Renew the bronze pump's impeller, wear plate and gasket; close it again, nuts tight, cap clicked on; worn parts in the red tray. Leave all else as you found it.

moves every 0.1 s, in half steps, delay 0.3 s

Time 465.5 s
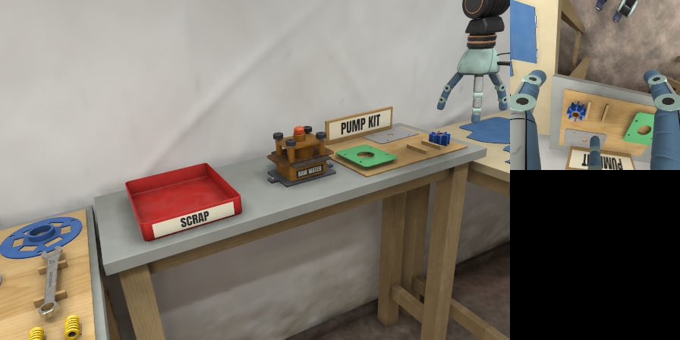C523 R632567491500600501401500488142t500418647i571541647m429541647e653454423

hold
R500490500
R500476500
R500460500
R500450500
R500454500
R500466500
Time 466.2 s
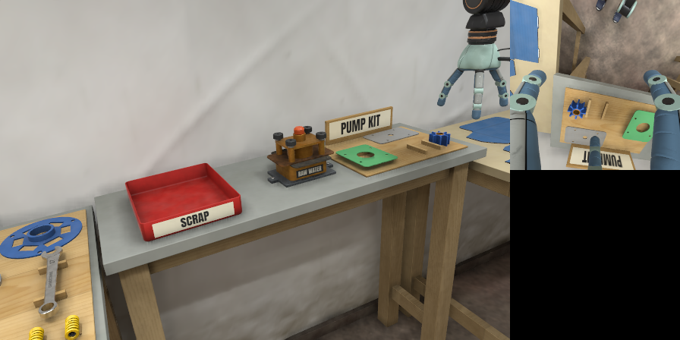C523 R632563491500600501401500488142t500418647i571541647m429541647e654453422

R500480500
hold
R500498500
hold
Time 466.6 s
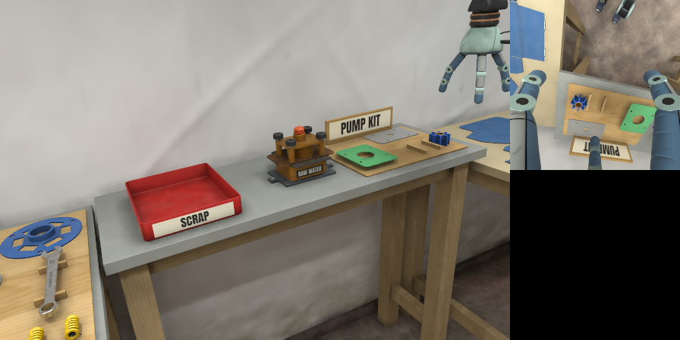C523 R632555491500600501401500488142t500418647i571541647m429541647e655451418

hold
B500501501
B502504502
B504508504
B506512506
B507515508
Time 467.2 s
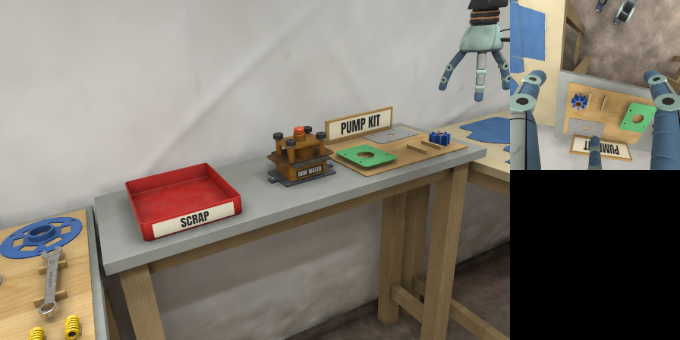C523 R632554491500600501401500488142t500418647i571541647m429541647e655451417

B508519510
B510523512
B512526513
B513528514
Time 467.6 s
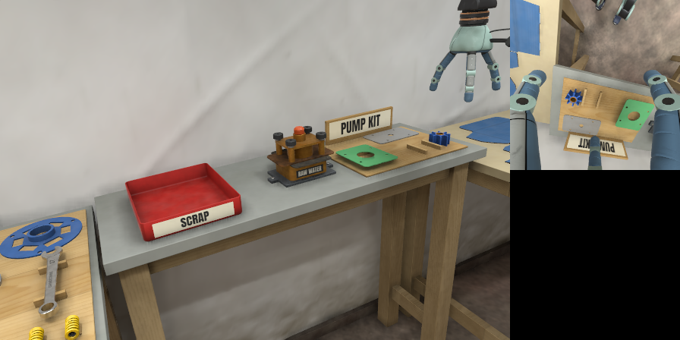C523 R625554492500600501401500486142t500418647i571541647m429541647e650451419

B513530516
B514533517
B516535518
B516536519
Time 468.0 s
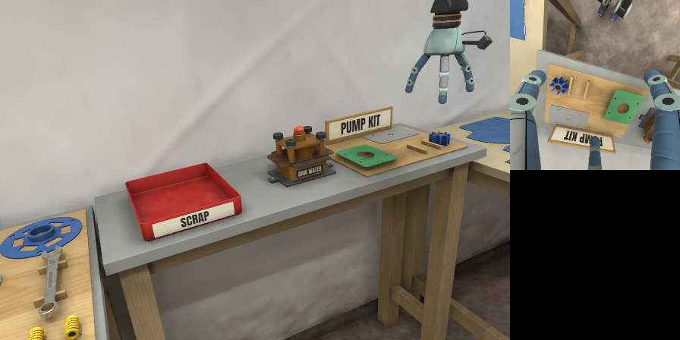C523 R609554494500600501402500482142t500418647i571541647m429541647e637451422

B517537520
B517539520
B517540520
B517539520
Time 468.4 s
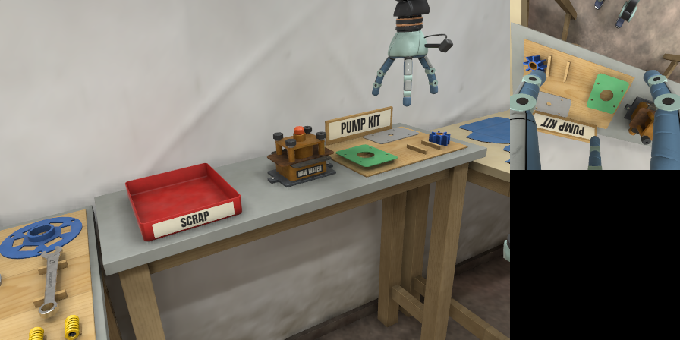C523 R588554495500600501403500477142t500418647i571541647m429541647e619451425

B517538520
B516537519
B516536519
B516535518
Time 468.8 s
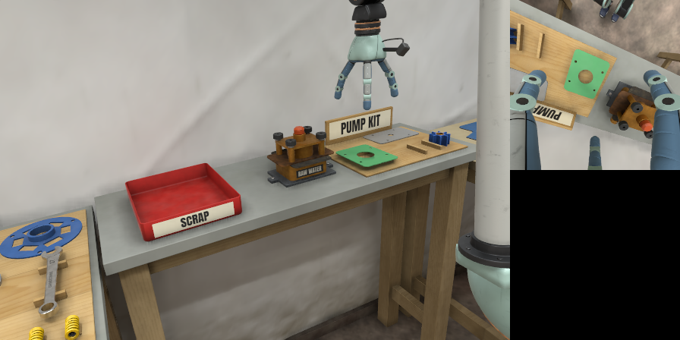C523 R563554495500600501404500471142t500418647i571541647m429541647e599451427

B514532516
B513530515
B512527515
B511524513
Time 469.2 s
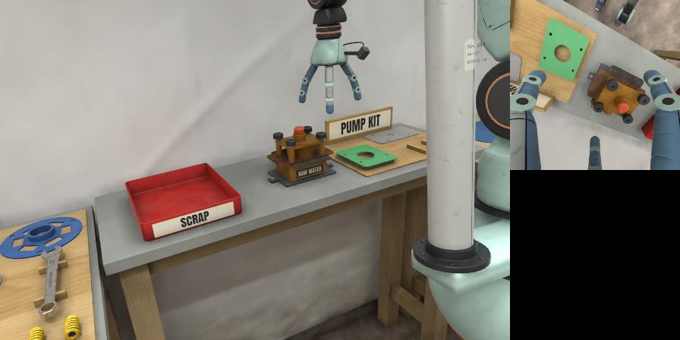C523 R540554494500600501406500465142t500418647i571541647m429541647e580451428

B510521511
B508518509
B506514507
B505510505
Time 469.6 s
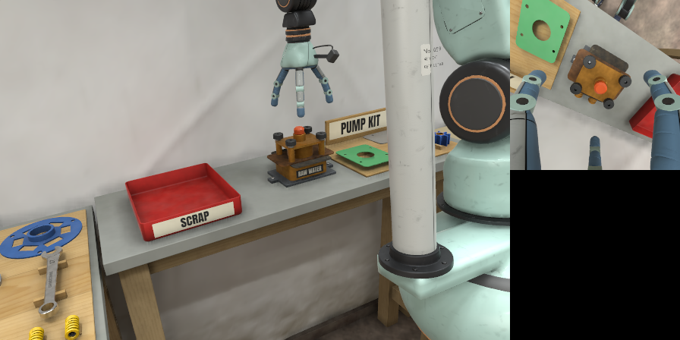C523 R523554492500600501408500461142t500418647i571541647m429541647e565451428

B503506503
hold
hold
hold
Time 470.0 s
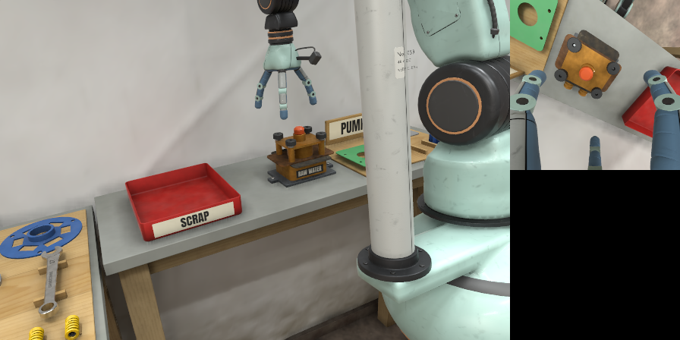C523 R514554491500600501409500459142t500418647i571541647m429541647e558451428

R500486500t500512500i490494500m510494500
R500472500500502500500
R510470499500508500500t500511500i491495500m509495500
R520474500500516500500t500507499i491495499m509495499
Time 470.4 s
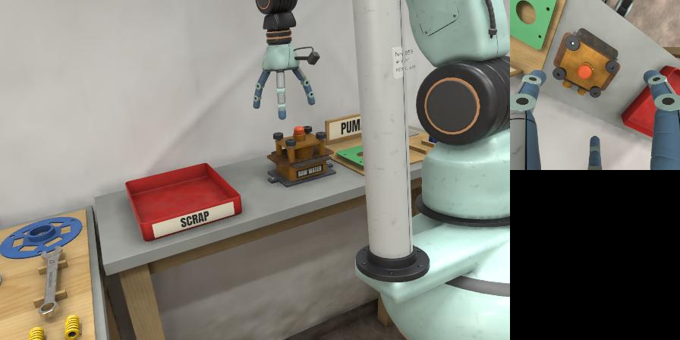C523 R513554491500600501409500459142t500418647i571541647m429541647e557451427

R530484501498526500500t500506500i491495500m509495500
R534496502498530500500t500505500i491495500m509495500
R530500501498526500500t500506500i490494500m510494500
R522500500500518500500t500507500i490494500m510494500
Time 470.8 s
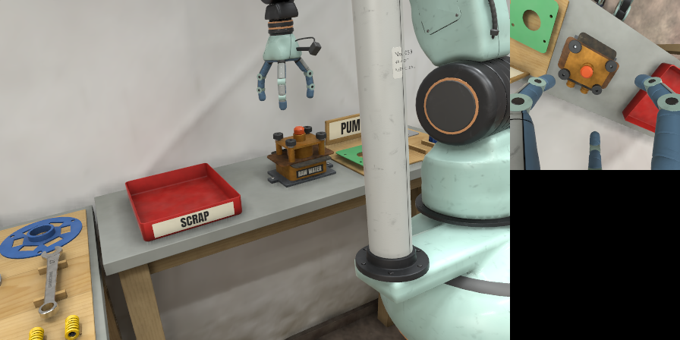C523 R515548491500600501406500465121t500432647i559534647m441534647e559449425

Rt500508500i490494500m510494500
R502500498500502498500t500508500i490494500m510494500
R500500500t500508500i490494500m510494500
Rt500508500i490494500m510494500
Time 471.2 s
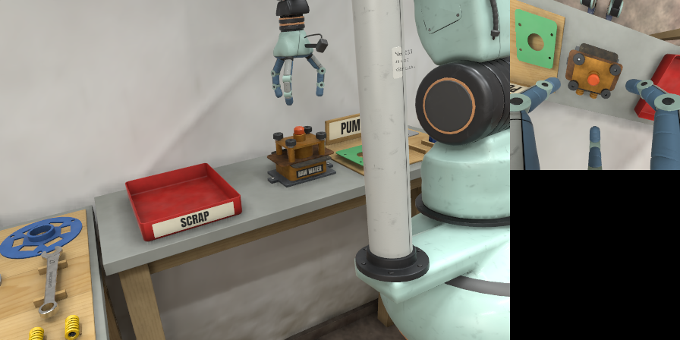C523 R522548491499600500401499483097t500439647i547527647m453527647e562448423

Rt500508500i489494500m511494500
Rt500511500i489494500m511494500
Rt500512500i495497500m505497500
R500502500500506500500t500512500i495497500m505497500
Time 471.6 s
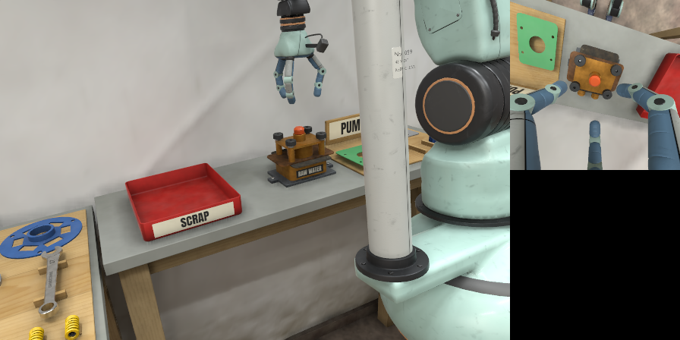C523 R522548491500600500401500484073t500449647i536521647m464521647e562448423

R500504500500524500500t500512500i497498500m503498500
R500508498500546500500t500505498i491495497m509495497
R500514498500572500500t500501500i498499500m502499500
R500518498500590500500t500507498i492495497m508495497
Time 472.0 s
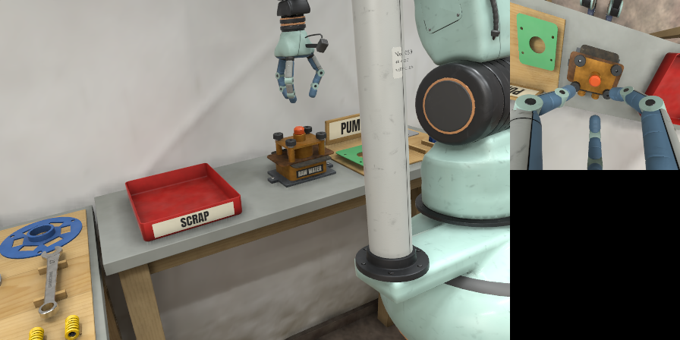C523 R522548491500600500401500486051t500462647i527516647m473516647e562448423

R500520500500596500500t500519494i481489490m519489490
R500520500500598500500t500503501i503502501m497502501
R500520498500600498500t500497502
R502520498500602498500
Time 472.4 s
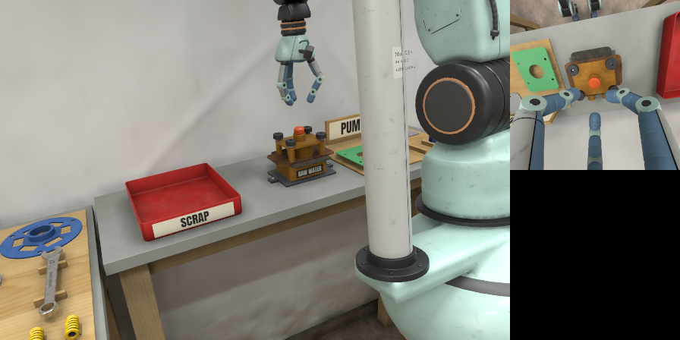C523 R522550491500600500406500535038t500469646i522512646m478512646e561448424

R500518498500600500500
R500518498500598500500
R500518498500590500500
R500516500500578500500
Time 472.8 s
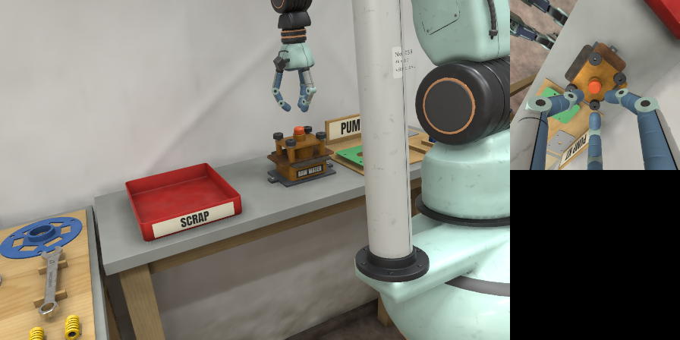C523 R522555490500600500455500589037t500473646i522513646m478513646e560449426

R500510500500558498500
R500506498500534498500
R500502498500516500500
hold
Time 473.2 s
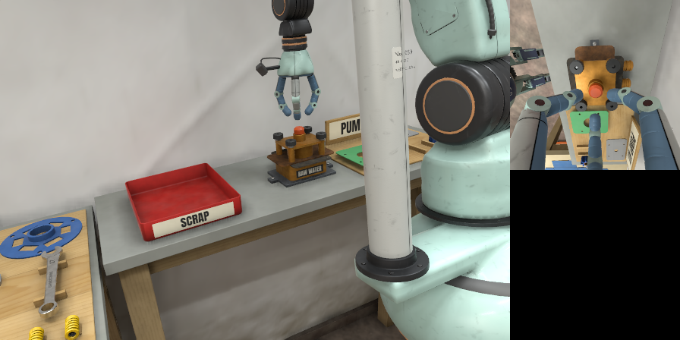C523 R522559490500600500521500598040t500472647i524514647m476514647e559450427

hold
R502514504
R501528506502500500500
R502540504
